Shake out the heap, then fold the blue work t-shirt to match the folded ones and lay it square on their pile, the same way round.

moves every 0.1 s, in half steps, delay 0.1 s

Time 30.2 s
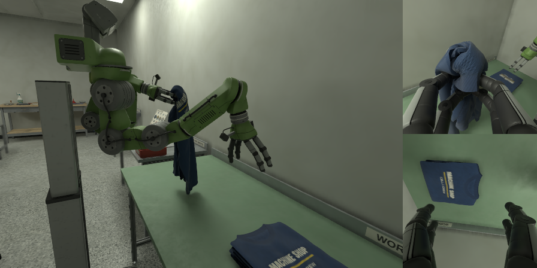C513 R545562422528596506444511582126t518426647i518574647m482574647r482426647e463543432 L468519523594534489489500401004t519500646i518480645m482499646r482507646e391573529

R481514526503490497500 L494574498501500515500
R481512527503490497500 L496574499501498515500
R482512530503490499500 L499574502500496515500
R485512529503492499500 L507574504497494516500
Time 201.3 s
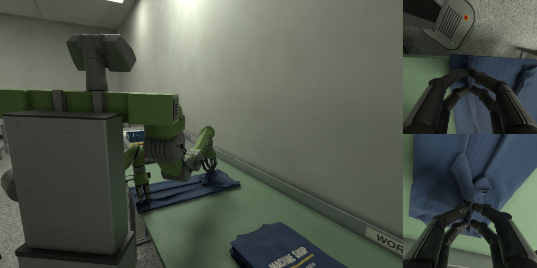C513 R520630569510598516417499556000t519496647i518511647m482507647r482491647e492585486 L433641490512599496452509587000t518505647i518489648m482493648r482508647e380603435

R493528508499490497500 L494510505495500503500
R494528506498490499500 L494510505495500503500
R494528506498490499500 L494510505495502503500
R493528508499490497500 L494510505495502503500
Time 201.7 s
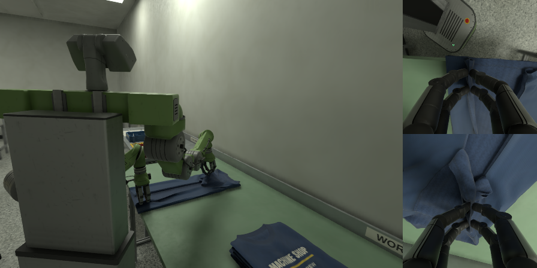C513 R518637571510598515413501550000t519496647i518511647m482507647r482491647e491585488 L432643492510599492452512587000t518505647i518489648m482493648r482508647e382602437

R493526508499492497500 L494510505495500503500
R496514505498494499500t499536473 L497504503
hold
L499500497500500500500
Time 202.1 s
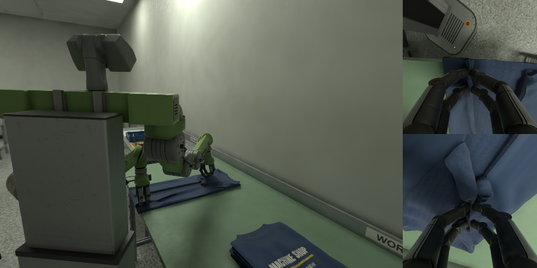C513 R518642573510599514411503545000t519496647i518511647m482507647r482491647e491584489 L432645493509599489452514587000t518505647i518489648m482493648r482508647e382602439

hold
hold
R499498497
R496498499t499532477i500455466m500458465r500544465 L497498501t500468477i500547464m500545463r500456465
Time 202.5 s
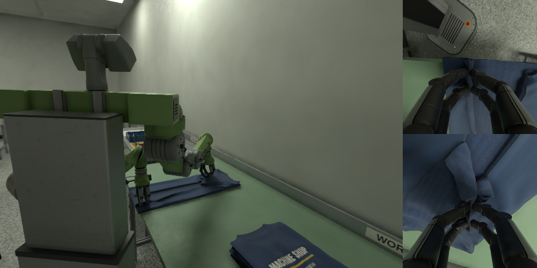C513 R518641573510598514411503545000t519496647i518511647m482507647r482491647e491584489 L432645493509599489452514587000t518505647i518489648m482493648r482508647e383602439

R494498500t499513490i500475485m500478484r500524484 L494498505t500487490i500526484m500524483r500476484
R491498501t499489498i500503497m500506497r500496497 L494500505t500510498i500498497m500494497r500505497
R491498503t499481500i500514500m500517500r500484500 L494500505t500518500i500486500m500483499r500516500
R491496503t499480501i500518501m500519501r500481501 L494498506t500519501i500482501m500480500r500519501
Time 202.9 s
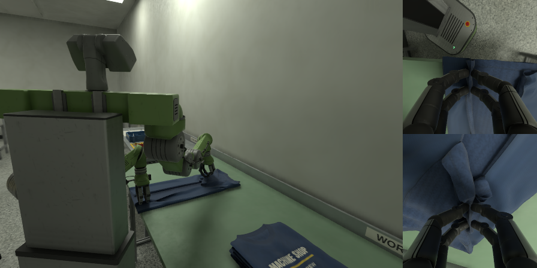C513 R516642573510598514411503545011t519486646i518513645m482512645r482488645e491584490 L431645494509599489452514587010t518514645i518488645m482488645r482513645e383602439

R491496503t500488501i500513502r500486502 L496498507t500512501i500486501m500485501r500514501
R491498501t500497500m500505500r500495500 L496498507t500503500i500495500m500495500r500505500
R491498501i500501500 L494498505
R491496503t500501500i500499500m500499500r500501500 L494498505r500499500
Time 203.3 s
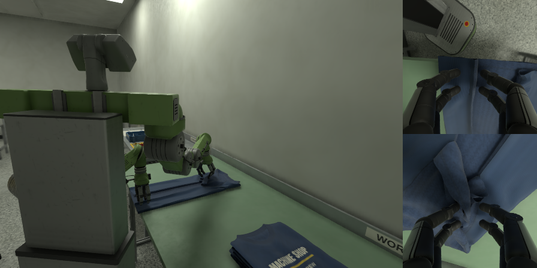C513 R515642574510598514411503545034t518475647i518525646m482526646r482475646e490583490 L430645496509599489452514587034t518525646i518475646m482474646r482526646e383601440

R491496503 L494500506
R491498501 L494500506
R491498501 L494498505
R491496501 L494498505
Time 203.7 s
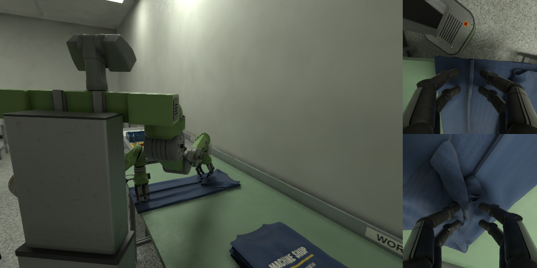C513 R513641576510599514411503545033t518475647i518524646m482525646r482475647e489582491 L429645497509599489452514587034t518525646i518475646m482475646r482525646e383601441

R491496501 L494498506
R491496503 L494498506
R491496503 L496498507
R494498500 L497500503
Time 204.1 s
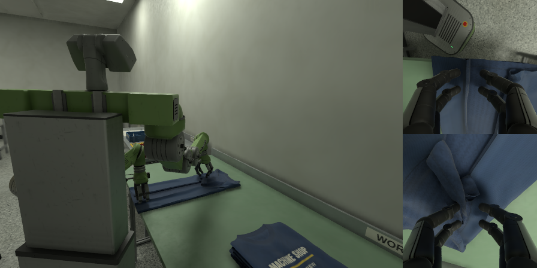C513 R511641577510598514411503545033t518475647i518524646m482525646r482475647e488581492 L428645499509599489452514587034t518525646i518475646m482475646r482525646e383601442

R496498499
hold
hold
hold
hold
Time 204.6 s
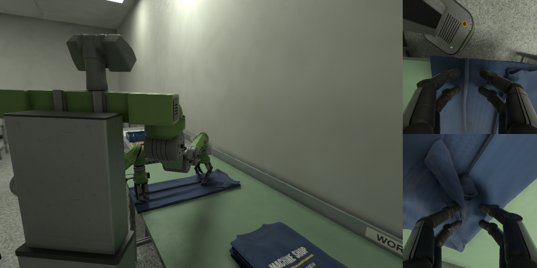C513 R511641577510598514411503545033t518475647i518524646m482525646r482475647e488581492 L428645499509599489452514587034t518525646i518475646m482475646r482525646e383601442

R497470495503504499500 L497474503506506495500
R498442493505506497500 L496450505511510491500
R499430489507508498500 L494446506514514490500e494496494
R500432485505510497500 L494456506515514492500
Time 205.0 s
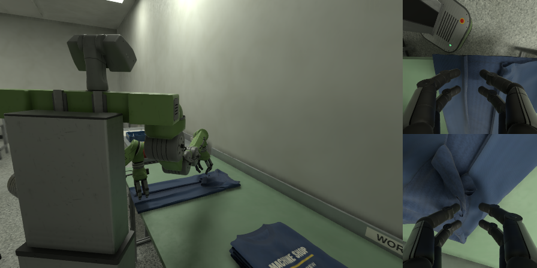C513 R511631576512598517413502549033t518475647i518524646m482525646r482475647e488582491 L428637501513599495459510591034t518525646i518475646m482475646r482525646e382600441

R506434481504510499500 L495466509514516496500
R511438478504512499500 L497470510513516498500
R519442473504514499500 L498474512513516500500e501500504
R521444467504512499500 L496478511513514500500e503504505
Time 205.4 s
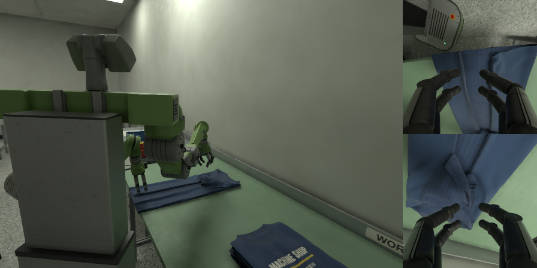C513 R514618572514597520417501556033t518475647i518524646m482525646r482475647e488581488 L427630504515599504470501595034t518525646i518475646m482475646r482525646e382599440

R525448462504512501500 L496482511513514500500
R528452458504512501500 L497484510513514500500
R528456457504512499500 L497490510510514501500
R528460458504510499500 L497492510510512501500
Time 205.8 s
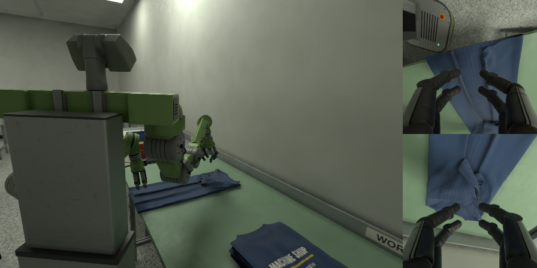C513 R520607564516596523423498563033t518475647i518524646m482525646r482475647e491581483 L427627506516598510480493598034t518525646i518475646m482475646r482525646e381599440

R519476474 L496496507506508500500
hold
hold
hold
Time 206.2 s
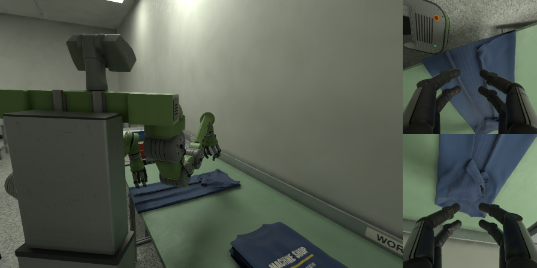C513 R522605561516596523424497565033t518475647i518524646m482525646r482475647e492581481 L426627508516598512484490598034t518525646i518475646m482475646r482525646e381600440

L497500497501514503500
L495502496503530505500e501500504
L495504496502536507500
L493506496500536506500e502498507
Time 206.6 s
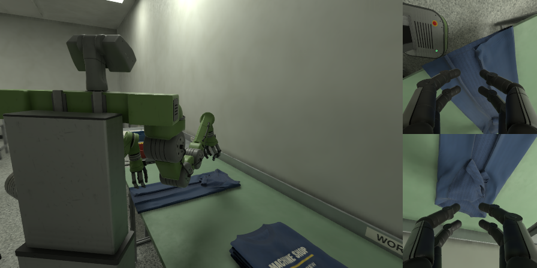C513 R522605561516596523424498565033t518475647i518524646m482525646r482475647e492581481 L426628507515598511502489599034t518525646i518475646m482475646r482525646e381599440

L493508496500536506500e500500506
L493510496500536506500e499500504
L491512495502536507500e499500502
L491514495502536507500e499504502
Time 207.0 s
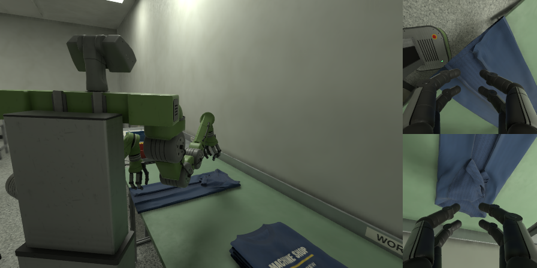C513 R522605561516596523424498565033t518475647i518524646m482525646r482475647e492581481 L424630507513599507529489595034t518525646i518475646m482475646r482525646e382599441

L492516493500536506500e497502501
L491516495500536506500
L489516494502536507500
L489518494502536507500e497504497
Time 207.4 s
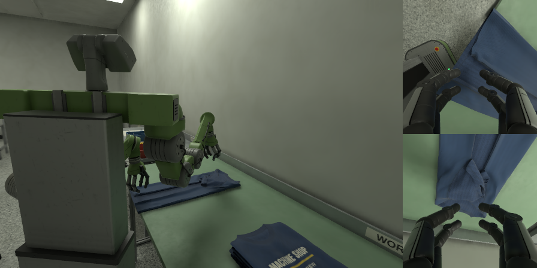C513 R522605561516596523424498565033t518475647i518524646m482525646r482475647e492581481 L422634506509599505554491583034t518525646i518475646m482475646r482525646e381599440

Re501498503 L489518494502536507500e500512500
L490518493500534506500
L488520492498534508500
L486524491498536508500
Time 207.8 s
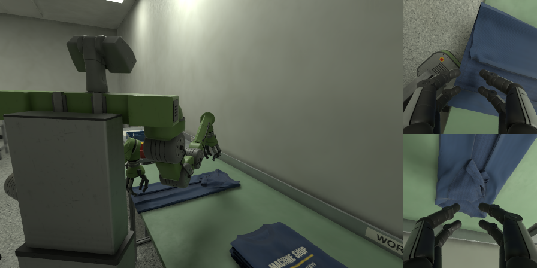C513 R522605561516596523424498565033t518475647i518524646m482525646r482475647e492581481 L420638505505600503575495566034t518525646i518475646m482475646r482525646e381600439

L486530491498534508500
L490532493498528508500
L495536496498518506500
L498534499
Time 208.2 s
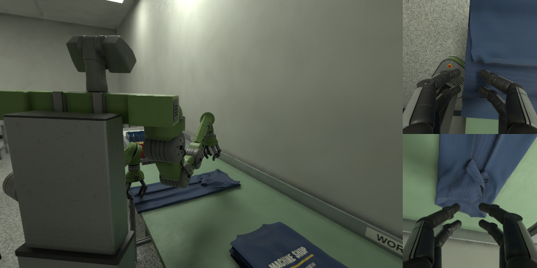C513 R522605561516596523424498565033t518475647i518524646m482525646r482475647e492581481 L418645504500600500587500549034t518525646i518475646m482475646r482525646e381601439

L499520497
L499506497
Lt500497499i500505499m500504499r500496499
Lt500493498i500510497m500510497r500491497
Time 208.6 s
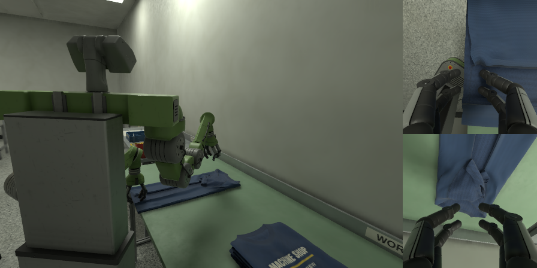C513 R522605561516596523424498565033t518475647i518524646m482525646r482475647e492581481 L418648504500600500587500549032t518524646i518476646m482476646r482524646e380603438

Lt500490497i500515495m500515496r500485496
Li500511497m500511497r500489497
Lt500497500i500504500m500504500r500496500
Li500499502m500499502r500501502
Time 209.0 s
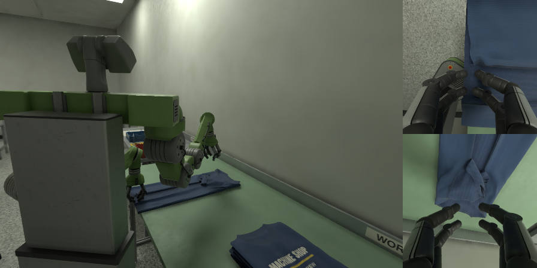C513 R522605561516596523424498565033t518475647i518524646m482525646r482475647e492581481 L418648504500600500587500549011t518515644i518488644m482488644r482512644e380603438

Lt500501502i500497502m500497502r500503502
Li500497502m500497502r500503502
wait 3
L500500500t500501501i500499501m500499501r500502501
L502500501t500493498i500510496m500510496r500490497
L504500501t500481491i500527486m500527486r500473487
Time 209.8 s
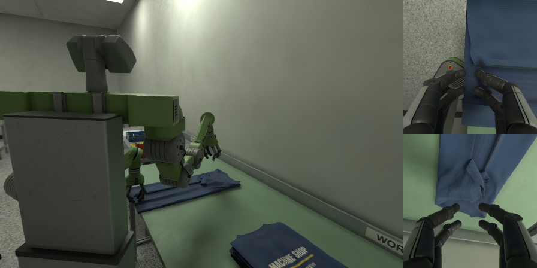C513 R522605561516596523424498565033t518475647i518524646m482525646r482475647e492581481 L418648504500600500587500549014t518516646i518485646m482485646r482514645e381603439

L504500501t500470482i500540472m500540472r500460473
L504498501t500474483i500534474m500537473r500463472
L502498501t500475484i500533476m500534475r500466474
L502500501t500475484
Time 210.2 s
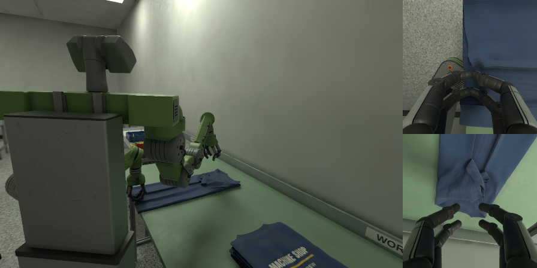C513 R522605561516596523424498565033t518475647i518524646m482525646r482475647e492581481 L419648504500600500587500549000t518506642i518497640m482496641r482504642e381603439

L504500501t500475484
Li500533475
L502500501
L504500501r500465474
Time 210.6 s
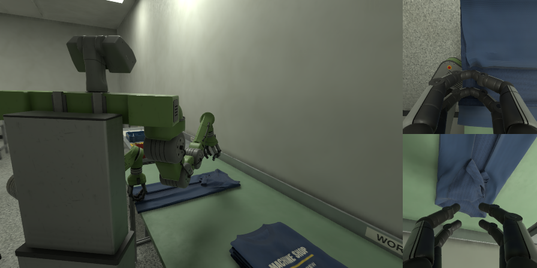C513 R522605561516596523424498565033t518475647i518524646m482525646r482475647e492581481 L420648505500600500587500549000t518506642i518497641m482496641r482505642e382603440

L504498501r500465473
Lt500474483
hold
L499500497r500464473
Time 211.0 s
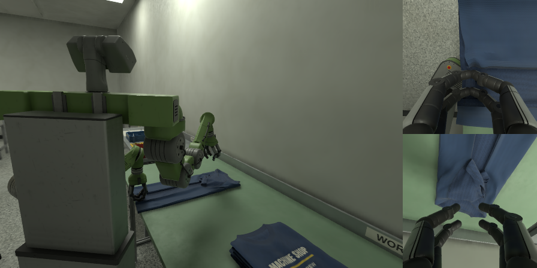C513 R522605561516596523424498565033t518475647i518524646m482525646r482475647e492581481 L421648505500600500587500549000t518506643i518497641m482496641r482505642e382603441

Li500534474m500535474
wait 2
L495494496
L490488493
L487490489
L485494489
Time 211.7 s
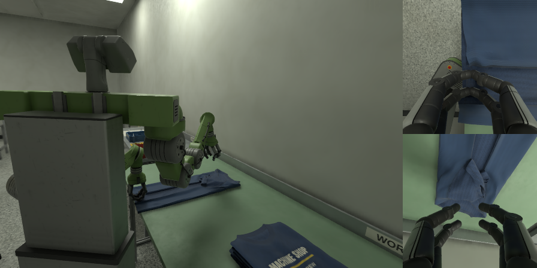C513 R522605561516596523424498565033t518475647i518524646m482525646r482475647e492581481 L419647504500600500587500549000t518506643i518497641m482496641r482505642e381602439

L482498490
L482498490
L484498491
L483500488
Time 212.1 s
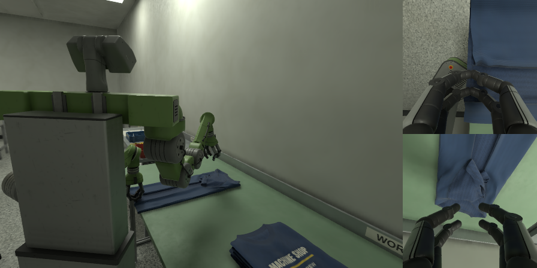C513 R522605561516596523424498565033t518475647i518524646m482525646r482475647e492581481 L416646502500600500587500549000t518506643i518497641m482496641r482505642e379602437

L482500490
L484500491
L490498493
hold
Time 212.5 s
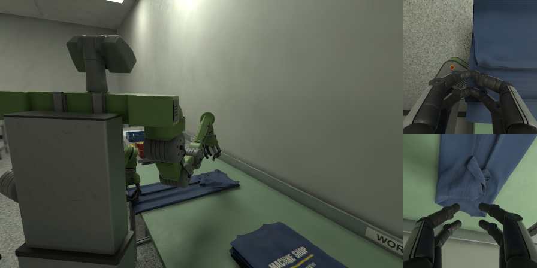C513 R522605561516596523424498565033t518475647i518524646m482525646r482475647e492581481 L413646501500600500587500549000t518506643i518497641m482496641r482505642e378602434

hold
L498500499
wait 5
L501498498
L508498502
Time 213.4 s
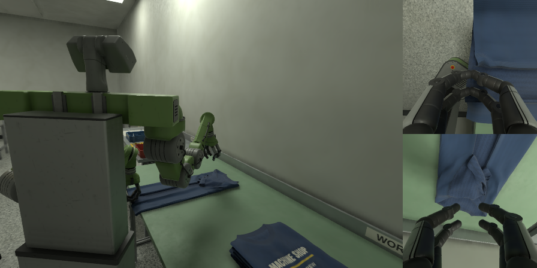C513 R522605561516596523424498565033t518475647i518524646m482525646r482475647e492581481 L413646501500600500587500549000t518506643i518497641m482496641r482505642e378602434

L515496507
L518496510
L520498510499500497500
L520498510
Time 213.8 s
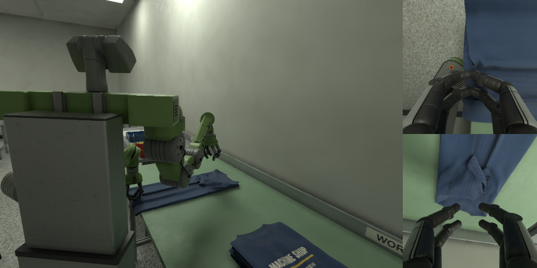C513 R522605561516596523424498565033t518475647i518524646m482525646r482475647e492581481 L417646503500600500587500549000t518506643i518497641m482496641r482505642e380602438

L518498510
L518498508
L518500508
L518500510
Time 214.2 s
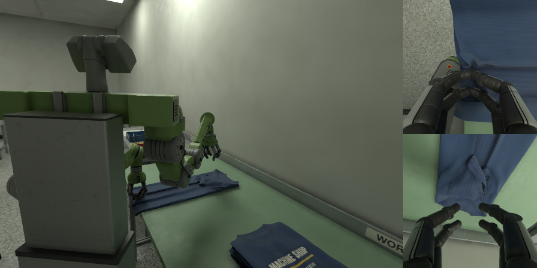C513 R522605561516596523424498565033t518475647i518524646m482525646r482475647e492581481 L421646505501600500587500549000t518506643i518497641m482496641r482505642e382601441

L518502510
L513510506
L506518502
L501512498
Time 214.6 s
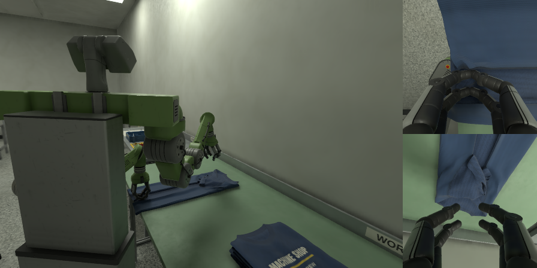C513 R522605561516596523424498565033t518475647i518524646m482525646r482475647e492581481 L424648507501600499587500549000t518506643i518497641m482496641r482505642e384603443

hold
hold
hold
L495500496
L491500495
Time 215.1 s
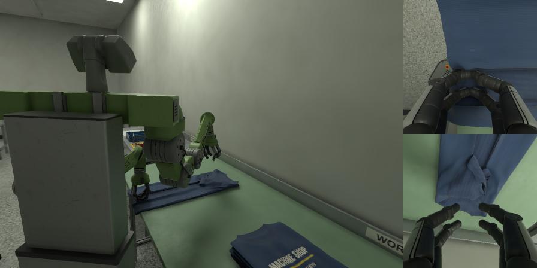C513 R522605561516596523424498565033t518475647i518524646m482525646r482475647e492581481 L424649507501600500587500549000t518506643i518497641m482496641r482505642e384603443

L489498494
L490498493501502503500
L492500493
L492500493
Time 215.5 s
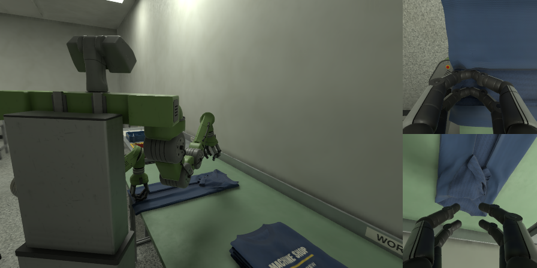C513 R522605561516596523424498565033t518475647i518524646m482525646r482475647e492581481 L422649506500600500588500548000t518506643i518497641m482496641r482505642e383603442

L489500494
L491500495
L495498496
hold
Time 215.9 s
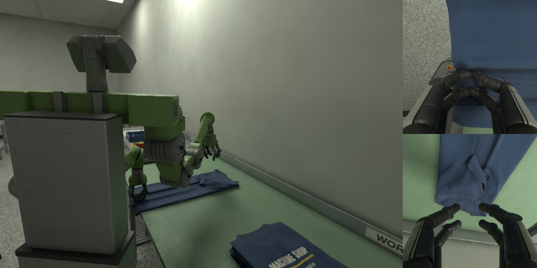C513 R522605561516596523424498565033t518475647i518524646m482525646r482475647e492581481 L421649505500600500588500548000t518506643i518497641m482496641r482505642e382603440

hold
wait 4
L498474499t500475484i500532476m500533476r500465474
L498448499501498498500t500489493i500517490m500518489r500481488
L498440499503490497500t500512502i500488503m500489502r500510501
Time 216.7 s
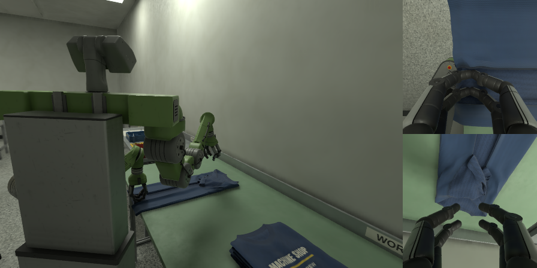C513 R522605561516596523424498565033t518475647i518524646m482525646r482475647e492581481 L421645505500600500588500548000t518506643i518497641m482496642r482505642e382600441

L499446504508482496500t500526504i500471505m500472505r500527504
L499450510510476495500i500470505r500527504
L497454516513472493500m500481503
L497458524514472494500t500505500
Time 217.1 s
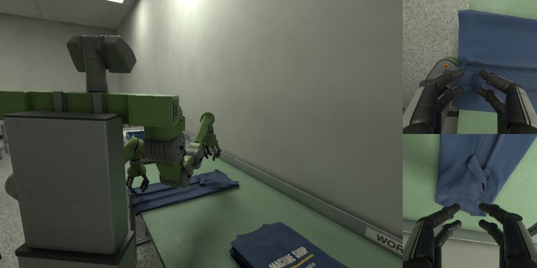C513 R522605561516596523424498565033t518475647i518524646m482525646r482475647e492581481 L421634507503600507580494560042t518530647i518472646m482472646r482528646e382598441

L497462530515470492500m500497500
L496464539515470492500
L497470543514472494500
L497474549514472494500
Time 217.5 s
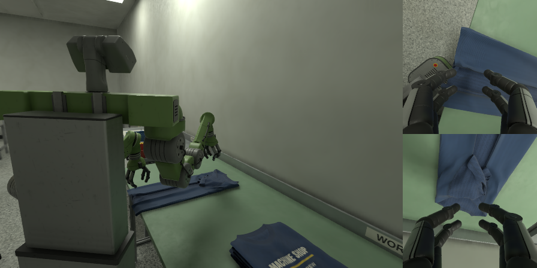C513 R522605561516596523424498565033t518475647i518524646m482525646r482475647e492581481 L420626515505598518564482575050t518533647i518467646m482467647r482533646e384599444

L495480549514472494500
L497488530510482495500
hold
L499498497
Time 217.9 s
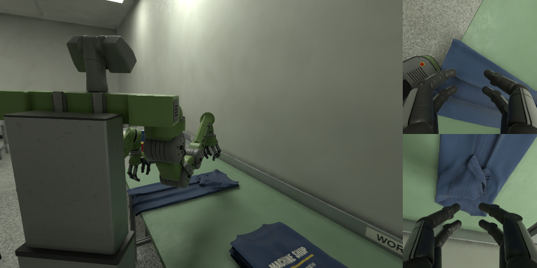C513 R522605561516596523424498565033t518475647i518524646m482525646r482475647e492581481 L420622524505596527550474583050t518533647i518467646m482467647r482533646e385600448

hold
hold
B502502495
B507507486
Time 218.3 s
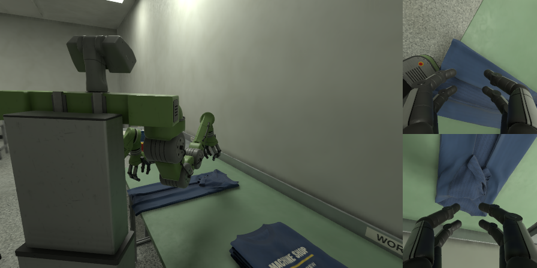C513 R523605561516596523424498565033t518475647i518524646m482525646r482475647e492581481 L420622524505596527550474582050t518533647i518467646m482467647r482533646e385600448

B512512476
B517517467
B522521458
B527524449
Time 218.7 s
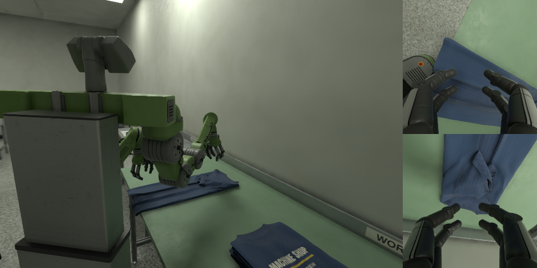C513 R530605558518596521430497571033t518475647i518524646m482525646r482475647e493580482 L425622530508596527557474578050t518533647i518467646m482467647r482533646e383600459

R498498499500502500500 B530527442
B534531436
B537533430
B539535425
